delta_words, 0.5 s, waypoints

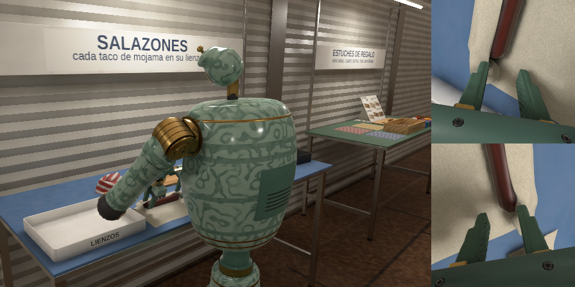R -143 598 1507, -32 89 33, -63 -45 63, 34. L -266 599 1389, -33 89 32, 63 46 -63, 34. Base. Camera 643, 1 24 97, 100 -2 0

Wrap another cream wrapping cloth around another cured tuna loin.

R right 29 up 5 near 29 tipnear 3 tipright 4 open 3 L right 29 up 5 near 30 tipnear 4 tipright 3 open 3 B500500500
